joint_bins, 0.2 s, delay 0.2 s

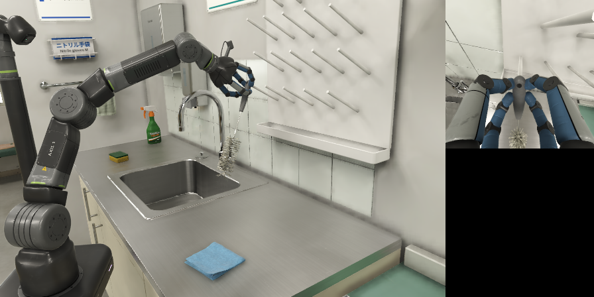R joints 106 -31 102 61 -127 -56 -80, 612 328 388, 72 41 -56, 14 -87 -46, 23, tips 0 -19 144, 17 0 143, 1 20 145, -22 -2 144. Camera 486 -838 518, 3 96 -28, 100 -5 -6

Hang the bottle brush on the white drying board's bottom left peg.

127 127 125 128 133 127 149 14 128 128 128 128 128 128 128 128 128 128 128 128
